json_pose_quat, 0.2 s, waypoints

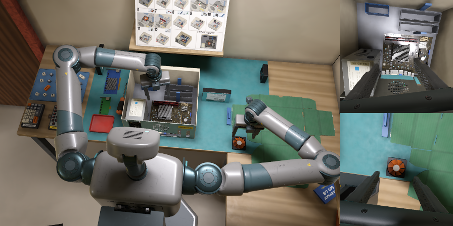R 394 -430 972, 0 1 -100, 0 -100 -1, 85. L 527 -6 1054, 0 -6 -100, 23 -97 5, 86. Base. Camera -242 -152 2401, 45 5 -89, 10 -100 -1
{"right": {"position": [0.394, -0.430, 0.972], "rotation": [0.003, -1.000, -0.001, 0.002], "gripper": 0.085}, "left": {"position": [0.527, -0.006, 1.054], "rotation": [0.028, 0.993, 0.114, -0.005], "gripper": 0.086}, "base": [0.000, 0.000, 0.000]}

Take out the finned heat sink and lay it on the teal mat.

{"right": {"position": [0.394, -0.429, 0.972], "rotation": [-0.003, -1.000, 0.001, 0.000]}, "left": {"position": [0.523, -0.037, 1.052], "rotation": [0.001, 1.000, 0.001, -0.001]}}
